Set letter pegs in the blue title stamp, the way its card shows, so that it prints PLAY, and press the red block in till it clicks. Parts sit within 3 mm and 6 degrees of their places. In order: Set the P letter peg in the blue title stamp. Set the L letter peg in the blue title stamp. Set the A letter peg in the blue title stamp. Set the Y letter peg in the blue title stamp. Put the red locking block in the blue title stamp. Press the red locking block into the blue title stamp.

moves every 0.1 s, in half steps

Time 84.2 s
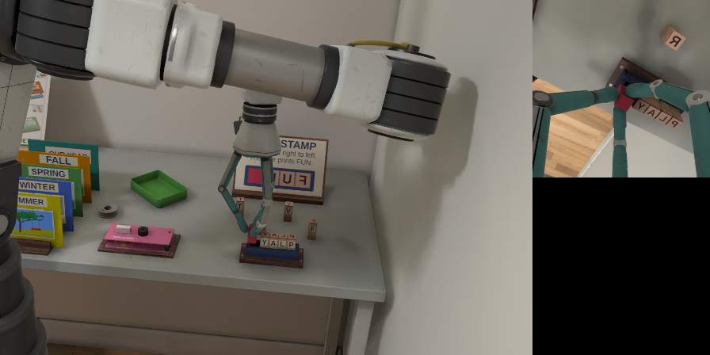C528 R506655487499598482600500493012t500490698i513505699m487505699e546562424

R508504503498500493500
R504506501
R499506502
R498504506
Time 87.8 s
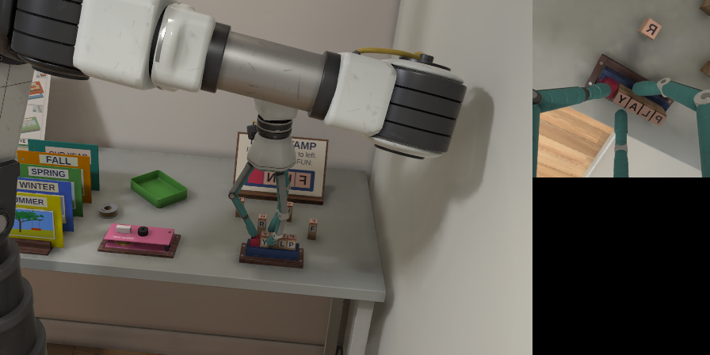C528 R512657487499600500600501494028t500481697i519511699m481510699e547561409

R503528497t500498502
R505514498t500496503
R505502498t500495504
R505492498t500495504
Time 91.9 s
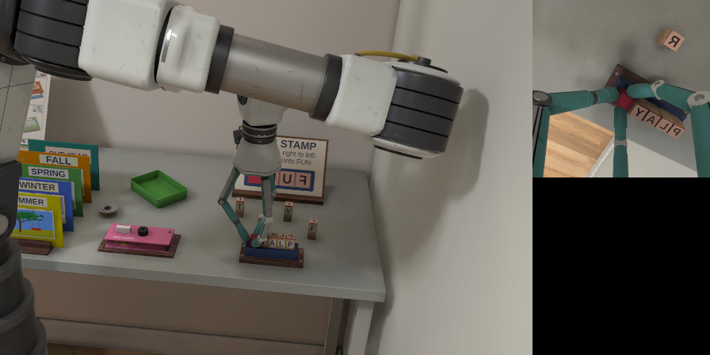C528 R507660487500600500600500494013t500490697i513507699m487506699e547562412

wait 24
R496492499
R496486499
R496484499
R498488499
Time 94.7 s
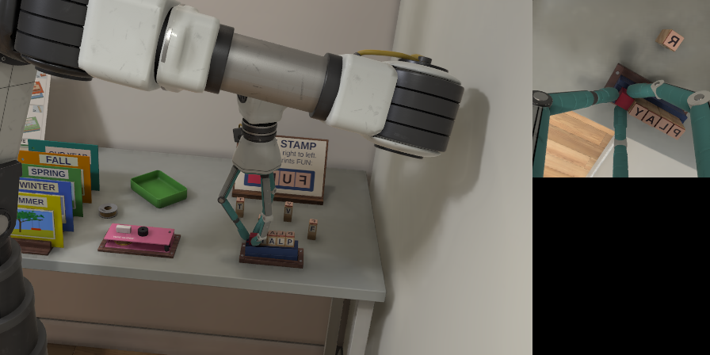C528 R507659487500600500600500494013t500490697i513506699m487506699e547562412

hold
Rm506498498
hold
hold
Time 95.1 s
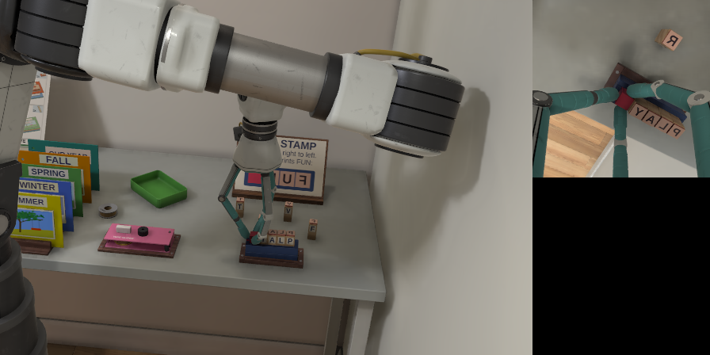C528 R507658487500600500600500494013t500490697i513506699m487506699e547562412

R498504499
R498512499
hold
hold
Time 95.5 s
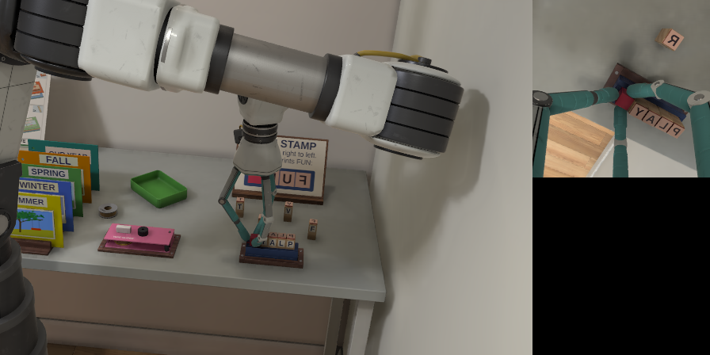C528 R507659487500600500600500494013t500490697i513506699m487506699e547562412

hold
hold
Rt500498500i496499498m504499498
Rt500491502i502503500m498503500
Rt500484502i510507501m490507501
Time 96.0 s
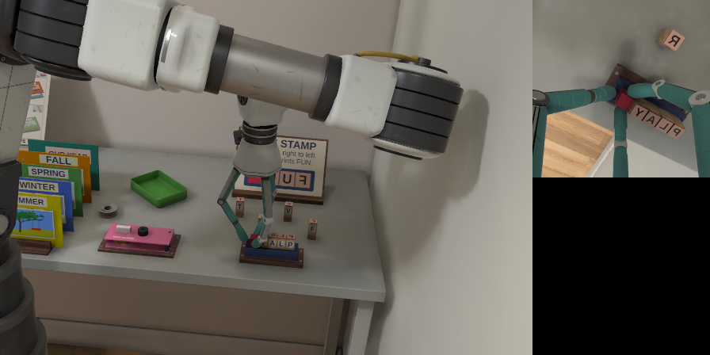C528 R507660487500600500600500494020t500484699i514508699m486508699e547562412

Rt500484501i512508501m488508501
hold
hold
hold
hold
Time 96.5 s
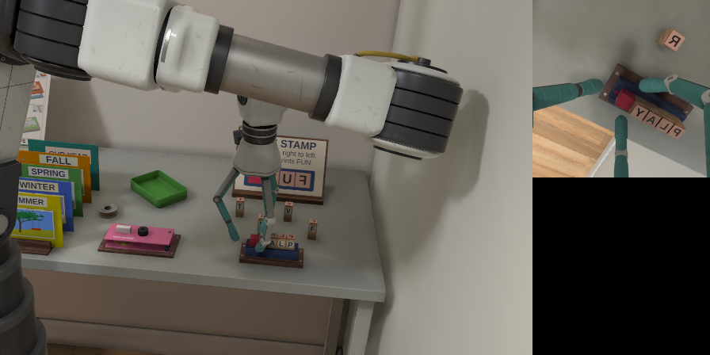C528 R507660487500600500600500494046t500471699i526515699m475515700e547562412

R498486499
R498462499
R498432499
R498404499
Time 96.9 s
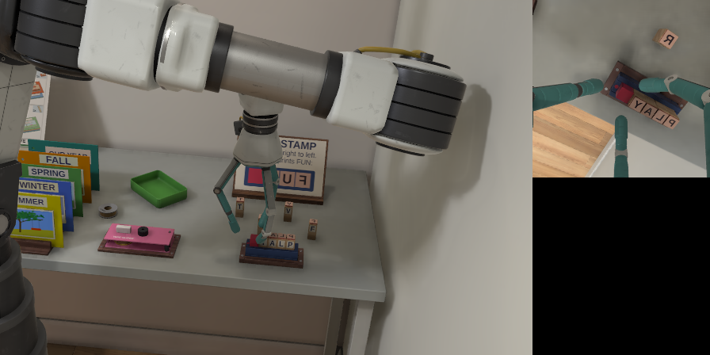C528 R507655487500600500600500494046t500471699i526515699m475515700e547561411

R498396499
R498402499
R498426499
R498456499
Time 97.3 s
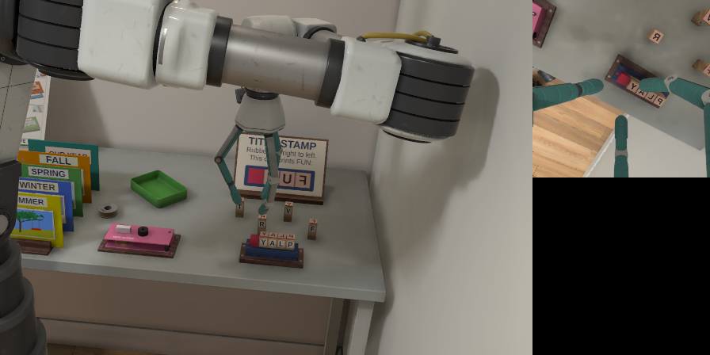C528 R507639487500600500600500494046t500471699i526515699m475515700e547556409

hold
hold
hold
hold
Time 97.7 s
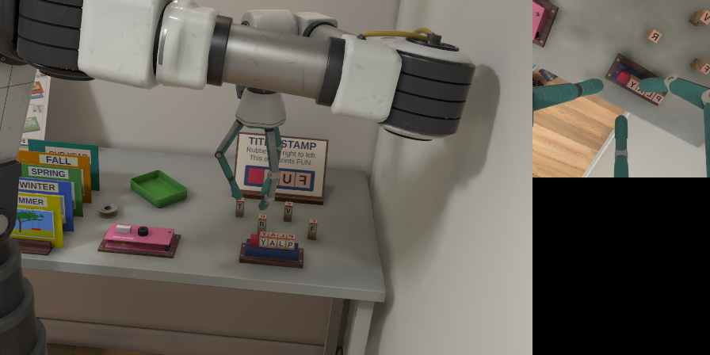C528 R507637487500600500600500494046t500471699i526515699m475515700e548555409

hold
hold
hold
hold
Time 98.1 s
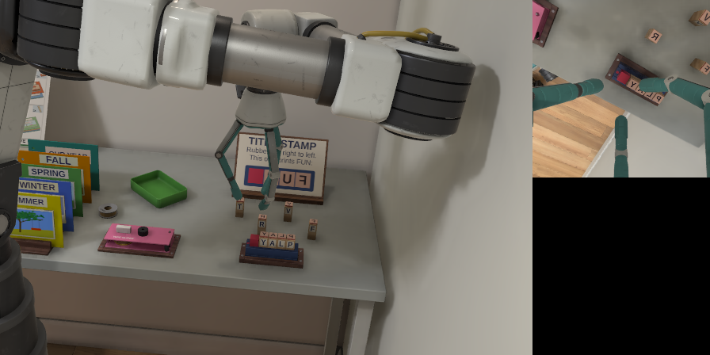C528 R507638487500600500600500494046t500471699i526515699m475515700e548555409

hold
hold
hold
hold
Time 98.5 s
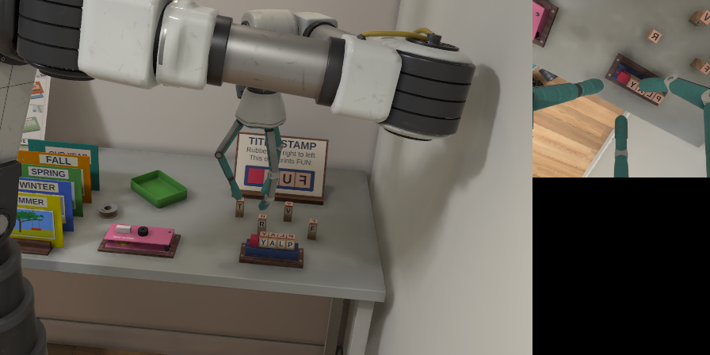C528 R507638487500600500600500494046t500471699i526515699m475515700e548555409

done
